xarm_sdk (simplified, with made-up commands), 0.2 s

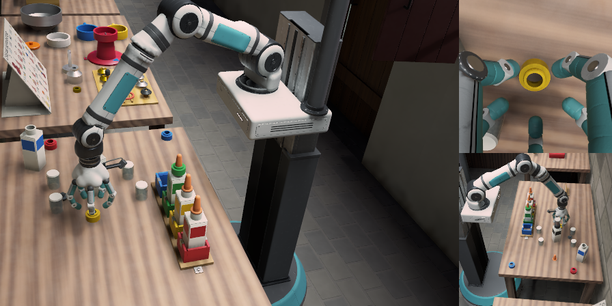R 631 157 67, 0 0 -100, 70 71 0, 65, tips 0 -40 146, 39 -12 146, 24 32 146, -24 33 146, -38 -13 146. Base. Camera 737 1358 1093, -34 -75 -56, -94 34 11
arm.set_servo_cartesian([630.7, 157.3, 67.2, -180.0, -0.2, 135.6])
arm.set_gripper_position(349)
arm.move_thumb(0.0, -40.4, 146.4)
arm.move_index(38.6, -12.0, 146.3)
arm.move_middle(24.0, 32.3, 146.2)
arm.move_ring(-23.8, 33.0, 146.5)
arm.move_little(-38.4, -12.7, 146.1)
base.move(0.0, 0.0, 0.0)

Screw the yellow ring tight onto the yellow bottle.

arm.set_servo_cartesian([631.0, 156.9, 56.4, -180.0, 0.0, 141.6])
arm.set_gripper_position(351)
arm.move_thumb(0.0, -40.5, 146.2)
arm.move_index(38.5, -11.6, 146.3)
arm.move_middle(24.4, 32.8, 146.3)
arm.move_ring(-23.6, 33.2, 146.4)
arm.move_little(-39.1, -12.8, 146.1)
base.move(0.0, 0.1, 0.0)
